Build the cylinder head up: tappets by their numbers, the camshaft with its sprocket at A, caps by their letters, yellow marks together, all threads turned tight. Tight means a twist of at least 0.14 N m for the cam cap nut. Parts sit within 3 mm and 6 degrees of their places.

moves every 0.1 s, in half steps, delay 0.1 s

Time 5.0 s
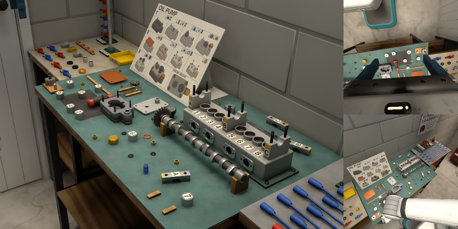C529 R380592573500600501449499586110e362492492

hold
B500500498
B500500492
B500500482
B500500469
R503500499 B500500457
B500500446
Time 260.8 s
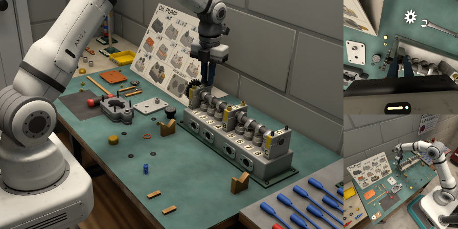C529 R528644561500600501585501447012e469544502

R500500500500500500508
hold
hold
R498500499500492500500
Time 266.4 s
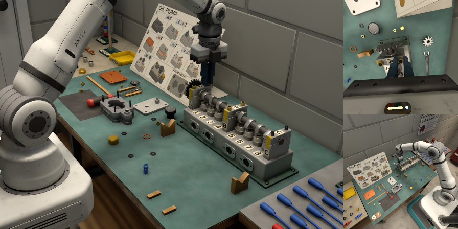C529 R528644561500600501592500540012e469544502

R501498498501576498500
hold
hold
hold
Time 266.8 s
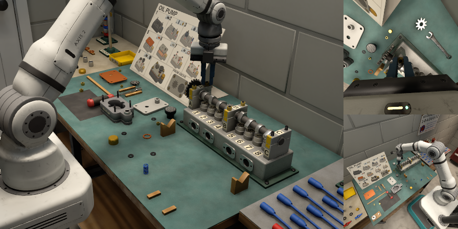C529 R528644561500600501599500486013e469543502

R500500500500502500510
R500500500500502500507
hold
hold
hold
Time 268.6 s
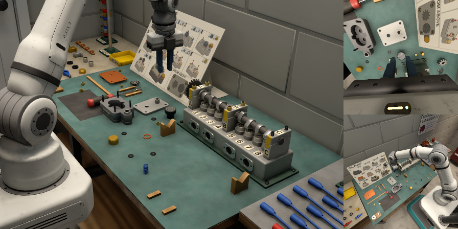C529 R491641579500600500586500551024e450537507

R388518552499442502500
R388518552502442501500
R387520554502442501500
R388520552500442500500
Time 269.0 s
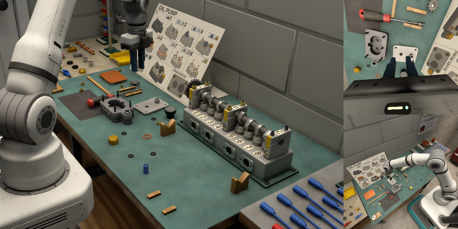C529 R470644588500600500561500579024e440538514

R389520553500442500500
R388520552499442502500
R388518552501442503500
R388520552500442500500
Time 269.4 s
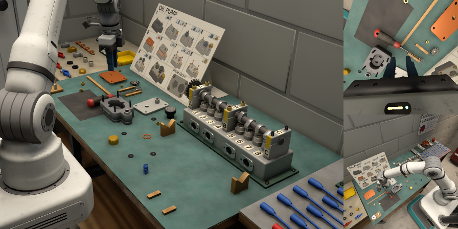C529 R443649600500600500518500598024e430542521

R393524551500444500500
R401536548500448500500
R422552539502458501500
R447568524502472501500
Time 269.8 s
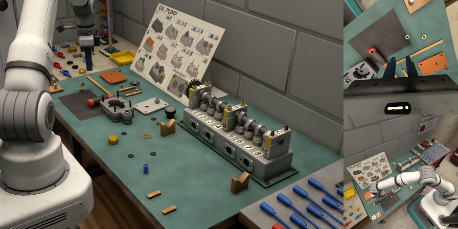C529 R421654610501600500478500598024e420550529

R473566513501486503500
R491554504
R499532502500500500500
R498514499
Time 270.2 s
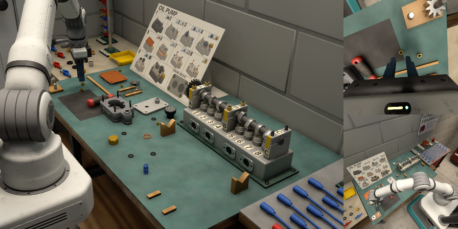C529 R413667614500600500465500594024e417558536

hold
hold
hold
R500508500
R498520499
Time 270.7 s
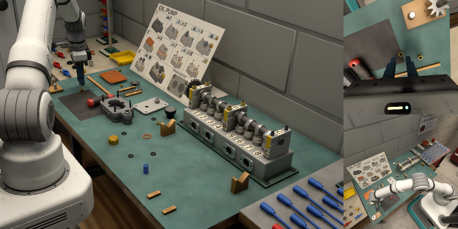C529 R413669614500600500465500594024e416559536

R496532498
R496536500
R497532501
R498522499500500500482
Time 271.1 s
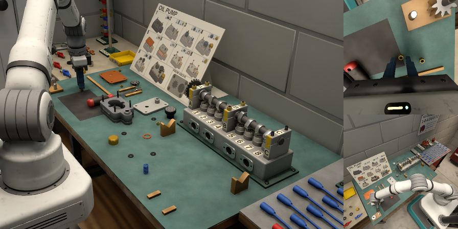C529 R413675614500600500465500594024e416562538

R499510497
R500504500
hold
R500498500
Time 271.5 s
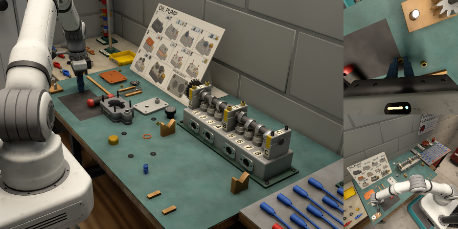C529 R412678614500600500465500594013e416563539

R501486498
R501466498
R504438497
R508416493500498500500
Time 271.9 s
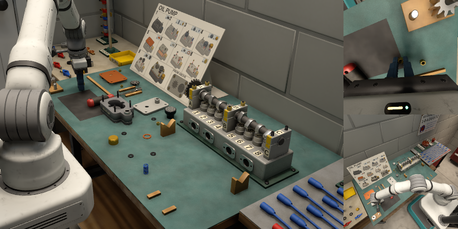C529 R413676614500600500465500594012e416562538

R520408483500492500500
R533410472500488500500
R550420456500482500500
R565430443500478500500
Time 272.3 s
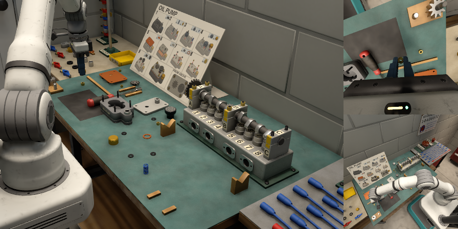C529 R416657611500600500461500592012e418551530

R578450432498472499500
R588468426498468499500
R593480420497466501500
R597486417498466499500
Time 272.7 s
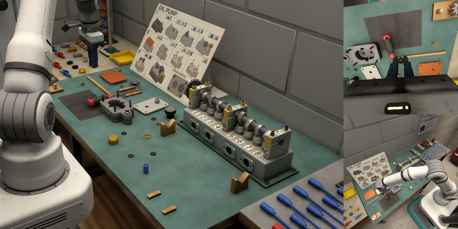C529 R432646598500600501444500583012e425539518

R597488417498466499500
R597490417498466499500
R597488417500466500500
R595488416500464500500
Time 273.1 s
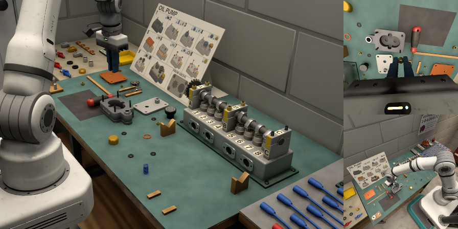C529 R452643581500600500425500567012e433532506

R595488416498464499500
R597490417498466499500
R597490417498466499500
R597488417498464499500
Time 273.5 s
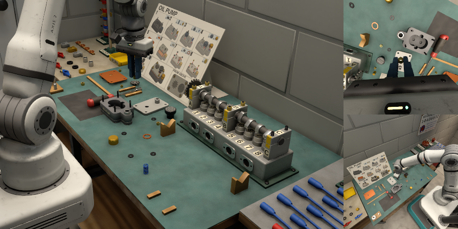C529 R472641563500600501411500546012e440527496

R596488419501464498500
R596488419500466500500
R598488418498466499500
R598488418498466499500
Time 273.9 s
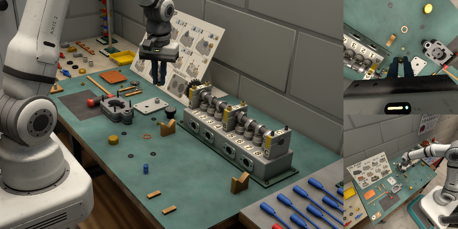C529 R492639546500600501403499522012e446525487

R597490417498464499500
R596488419501464498500
R597488420501464498500
R598488418498466499500
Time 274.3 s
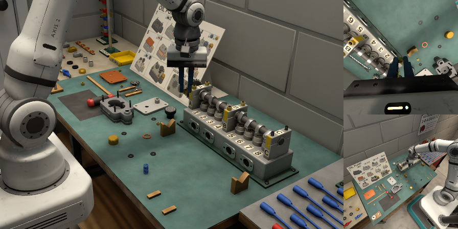C529 R513636529500600501400500497012e453525480

R598490418498466499500
R598490418500466500500
R597488417500464500500
R598488418498464499500
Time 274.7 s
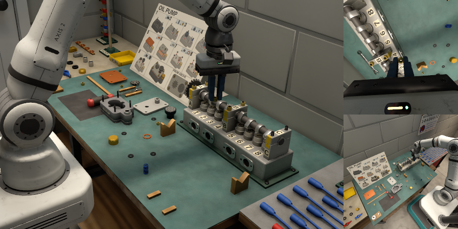C529 R533634512500600501404500473012e462528475

R597490420499466497500
R596490419501466498500
R592494421500466500500
R581500429498470499500
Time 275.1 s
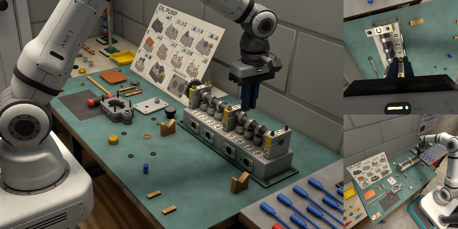C529 R553632495500600501414501450012e473533470

R552516455498482499500
R523526481501492498500
R506520496
hold
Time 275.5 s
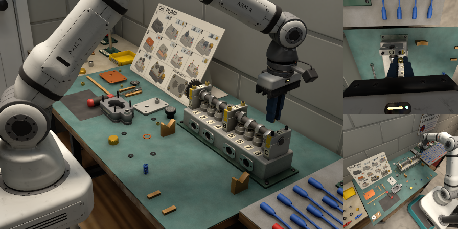C529 R565634485500600501422500438012e482539467

hold
hold
R503510499
R504518497
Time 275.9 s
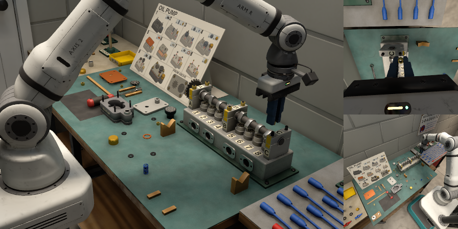C529 R566635485500600501422501437012e482539467

R504524497
R501522498
R500518500
R500514500
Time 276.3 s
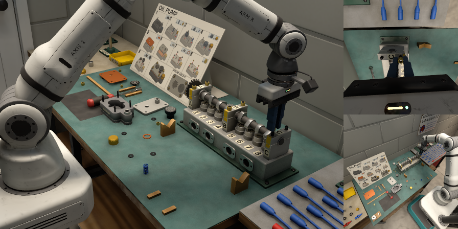C529 R566640485500600501422501437012e484541467

R500514500
R500512500500506500500
R500508500500544500500
R500502500500588500500
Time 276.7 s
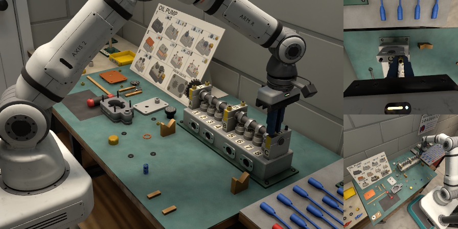C529 R566643485500600501419501441012e485541467

R500502500499612502500
R500502500499616502500
R500502500500616500500
R500502500500616500500
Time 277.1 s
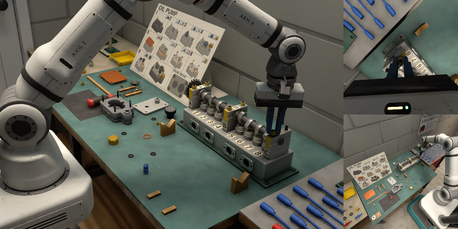C529 R566643485500600501401500514012e485542467

R500502500500616500500
R500502500500614500500
R500502500500614500500
R500502500500616500500
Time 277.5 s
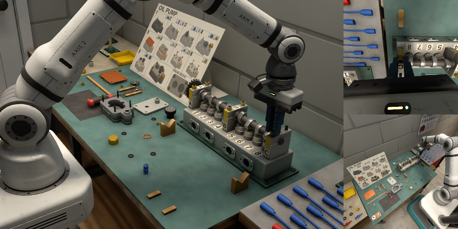C529 R566643485501600501443500582012e485541467

R500502500500616500500
R500502500500616500500
R500500500500614500500
R500500500500614500500
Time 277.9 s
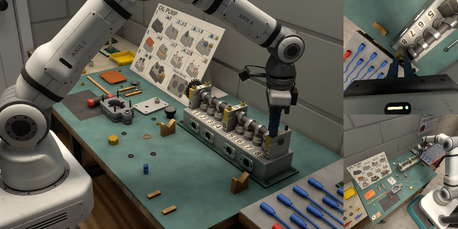C529 R566643485501600500522499598012e485541467

R500500500502616501500
R500500500502616501500
R500500500499616502500
R500500500499616502500
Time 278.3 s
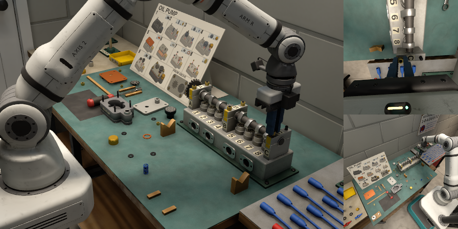C529 R566643485500600501586499550012e485541467

R500500500500614500500
R500500500500614500500
R500500500500616500500
R500500500500616500500
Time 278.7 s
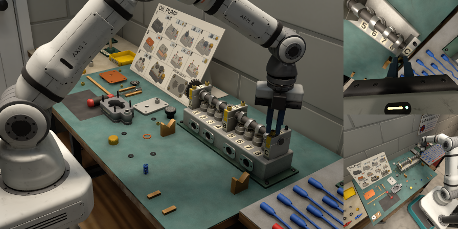C529 R566643485500600501596500471012e485542467

R500500500500616500500
R500498500500608500500
R500498500500570500500
hold
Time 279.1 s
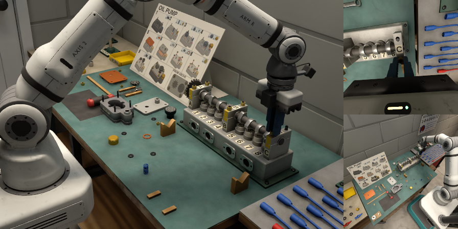C529 R566643485500600501554501416012e485542467

hold
hold
R500498500500500500510
R500498500500500500508
hold
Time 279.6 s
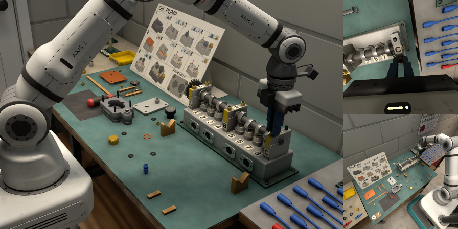C529 R566643485500600501543501410012e485542467

hold
R500500500500474500500
R500500500499428502500
R498502499499392502500
